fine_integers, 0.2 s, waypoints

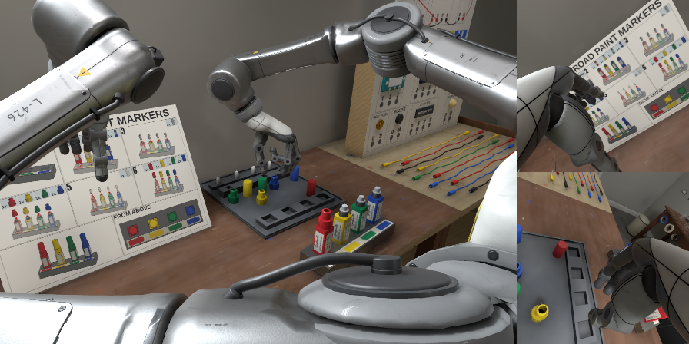R 667 -177 134, -1 2 -100, -58 -81 -1, 29, tips 15 28 134, 25 73 135, 7 73 135, -11 44 71. L 635 229 274, 0 0 -100, -100 0 0, 104, tips 9 10 133, 25 -112 135, 7 -113 135, -11 -113 131. Base. Camera 41 371 530, 70 -56 -44, -61 -79 3
66717,-17658,13364,-29784,9597,175,2878,1481,2789,13439,2542,7283,13517,699,7290,13485,-1067,4371,7113,63491,22897,27389,22208,-22200,-23,10370,877,991,13309,2492,-11246,13485,651,-11257,13531,-1139,-11329,13127,0,0,0

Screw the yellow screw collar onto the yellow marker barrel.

69581,-18158,11877,-31123,3881,-74,2853,1443,2825,13465,2542,7278,13519,699,7284,13488,-1069,4370,7122,63474,22868,27408,22211,-22210,-16,10370,877,991,13309,2492,-11246,13485,651,-11257,13531,-1139,-11329,13127,6,4,-1
